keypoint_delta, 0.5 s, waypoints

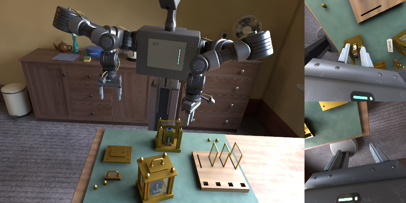R -183 526 934, 0 100 0, -100 0 0, 80. L 217 563 811, 0 100 0, -58 0 -81, 31. Base. Camera 765, 3 50 87, 100 -7 0

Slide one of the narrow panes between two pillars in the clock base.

R500500500 L597517420478501532518501470 B500500500
